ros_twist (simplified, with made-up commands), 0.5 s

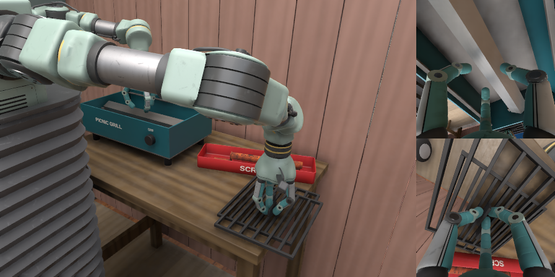R 335 -590 32, 0 0 -100, 4 100 0, 10, tips 0 -14 147, 11 7 147, -10 7 147. L 515 -49 146, 3 2 -100, 100 -8 2, 59, tips 0 38 146, 32 -19 146, -32 -19 146. Base. Camera -323 -770 510, 80 44 -41, 49 -87 2

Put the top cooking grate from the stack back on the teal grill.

right_twist: {linear: {x: 0.000, y: 0.000, z: 0.000}, angular: {x: 0.00, y: 0.00, z: 0.00}}
right_gripper: {position: 0.001}
right_thumb: {thumb_x: 0.000, thumb_y: 0.001, thumb_z: -0.003}
right_index: {index_x: -0.014, index_y: -0.008, index_z: -0.005}
right_middle: {middle_x: 0.009, middle_y: -0.005, middle_z: -0.006}
left_twist: {linear: {x: 0.000, y: 0.000, z: 0.000}, angular: {x: 0.00, y: 0.00, z: 0.00}}
left_gripper: {position: 0.060}
left_thumb: {thumb_x: 0.000, thumb_y: 0.004, thumb_z: 0.002}
left_index: {index_x: 0.006, index_y: -0.004, index_z: 0.002}
left_middle: {middle_x: -0.006, middle_y: -0.003, middle_z: 0.002}
cmd_vel: {linear: {x: 0.000, y: 0.000}, angular: {z: 0.000}}
